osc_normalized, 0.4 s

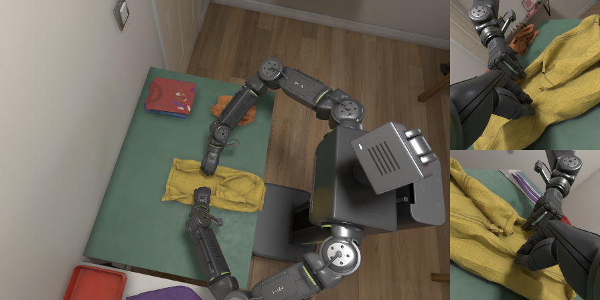R 466 -47 32, 2 19 -98, 10 98 20, 0, tips 14 32 105, 17 42 105, 3 40 106, -10 38 103, -23 40 92. L 467 53 32, 2 -19 -98, -10 98 -20, 0, tips 13 -31 106, 18 -43 106, 3 -42 107, -11 -38 102, -23 -40 92. Base. Camera 422 274 1155, 1 -36 -93, -98 -19 7

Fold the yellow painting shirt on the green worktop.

[0.002, 0.064, -0.025, 0.133, -0.017, 0.003, 1.00, 0.000, 0.000, 0.000, 0.000, 0.000, 0.000, 0.000, 0.000, 0.000, 0.000, 0.000, 0.000, 0.000, 0.000, 0.000, 0.002, -0.066, -0.026, -0.147, -0.015, -0.002, 1.00, 0.000, 0.000, 0.000, 0.000, 0.000, 0.000, 0.000, 0.000, 0.000, 0.000, 0.000, 0.000, 0.000, 0.000, 0.000, 0.000, 0.000, 0.000]
